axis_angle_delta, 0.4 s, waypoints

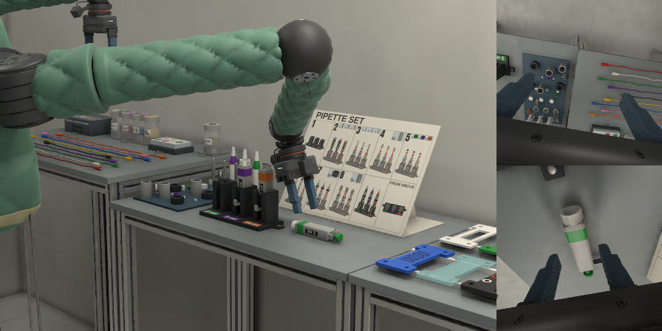R 778 -312 72, 2 -32 -95, 100 7 0, 50. L 568 297 412, 0 0 -100, 0 100 0, 110. Camera -619 -1731 591, 64 74 -20, 76 -65 0

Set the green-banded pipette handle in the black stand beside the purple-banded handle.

right position: 0.1 0.0 -4.7; rotation: -0.07 0.61 -0.79 0.3
left position: 0.1 0.0 -0.1
